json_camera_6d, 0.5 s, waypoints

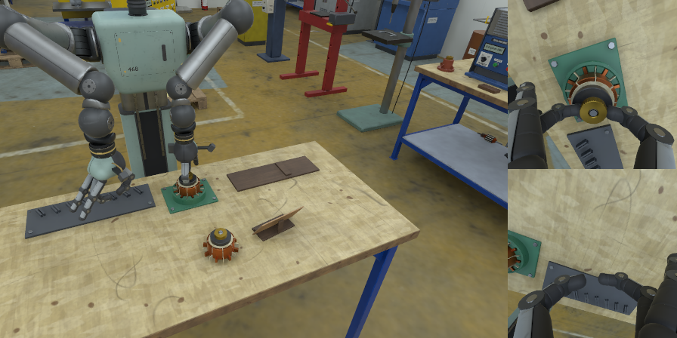R -385 78 928, -5 82 57, -62 42 -66, 15, tips 0 -17 129, 23 103 129, 0 15 130, -23 103 129. L -225 28 1142, -5 82 57, 7 57 -82, 30, tips 0 26 129, 23 -88 140, 0 -22 130, -23 -85 142. Base. Camera 771, 5 -82 -57
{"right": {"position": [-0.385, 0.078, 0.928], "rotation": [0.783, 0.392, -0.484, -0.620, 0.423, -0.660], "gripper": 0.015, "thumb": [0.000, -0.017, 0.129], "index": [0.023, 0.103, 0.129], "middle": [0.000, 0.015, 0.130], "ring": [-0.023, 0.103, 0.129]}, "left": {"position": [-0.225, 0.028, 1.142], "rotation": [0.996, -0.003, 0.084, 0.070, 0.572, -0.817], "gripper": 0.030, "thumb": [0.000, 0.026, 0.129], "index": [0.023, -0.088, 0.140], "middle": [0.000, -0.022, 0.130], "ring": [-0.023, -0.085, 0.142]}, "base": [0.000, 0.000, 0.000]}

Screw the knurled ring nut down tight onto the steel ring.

{"right": {"position": [-0.386, 0.078, 0.927], "rotation": [0.782, 0.392, -0.484, -0.620, 0.423, -0.661], "gripper": 0.015, "thumb": [0.000, -0.017, 0.129], "index": [0.023, 0.103, 0.129], "middle": [0.000, 0.016, 0.130], "ring": [-0.023, 0.103, 0.129]}, "left": {"position": [-0.226, 0.028, 1.141], "rotation": [0.458, 0.527, -0.716, -0.888, 0.227, -0.401], "gripper": 0.015, "thumb": [0.000, 0.020, 0.127], "index": [0.023, -0.089, 0.140], "middle": [0.000, -0.016, 0.128], "ring": [-0.023, -0.081, 0.144]}, "base": [0.000, 0.000, 0.000]}
